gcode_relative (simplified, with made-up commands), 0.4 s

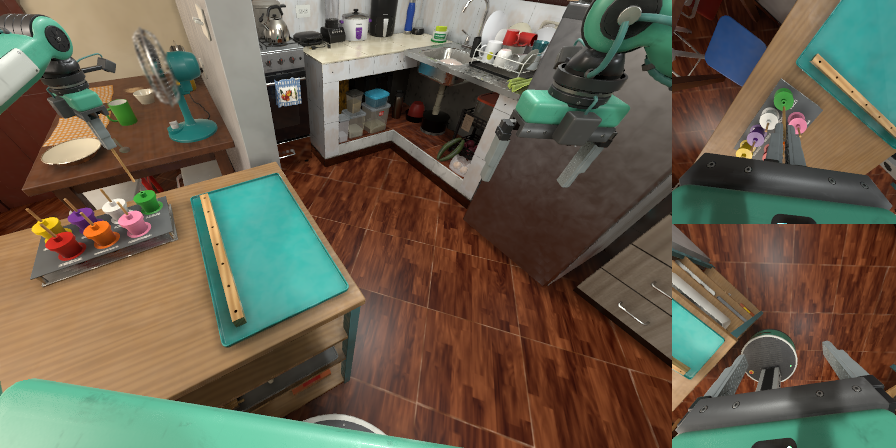R 522 -247 325, 0 0 -100, 0 -100 0, 110. L 639 629 253, -1 0 -100, -46 -89 0, 5. Base. Camera 135 12 579, 68 9 -72, 13 -99 0

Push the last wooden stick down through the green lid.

T1 G91 G1 X-0.4 Y-0.2 Z0.1
T2 G91 G1 X0.2 Y-0.3 Z-13.5 A0.0 B0.0 C0.0 S0.0
